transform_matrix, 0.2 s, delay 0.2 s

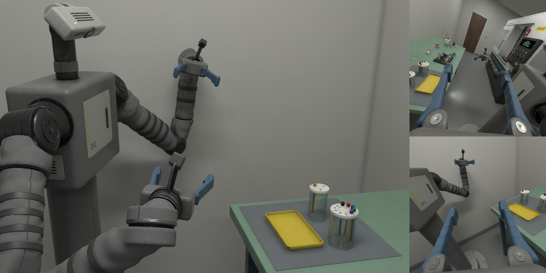R 401 -245 1127, 0 100 -8, 100 -1 -9, 106. L 347 252 1277, 26 -96 -8, -93 -28 23, 124. Camera 578 -1067 1489, -15 94 -30, 99 15 0
right matrix: 0.086 0.996 0.004 0.401 0.076 -0.011 0.997 -0.245 0.993 -0.085 -0.077 1.127; gripper: 0.106
left matrix: 0.241 -0.934 0.264 0.347 -0.016 -0.276 -0.961 0.252 0.970 0.227 -0.081 1.277; gripper: 0.124

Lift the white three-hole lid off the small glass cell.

right matrix: -0.069 0.995 -0.078 0.441 0.166 0.089 0.982 -0.174 0.984 0.055 -0.171 1.161; gripper: 0.068
left matrix: 0.359 -0.853 0.378 0.388 -0.155 -0.453 -0.878 0.178 0.920 0.257 -0.295 1.314; gripper: 0.110
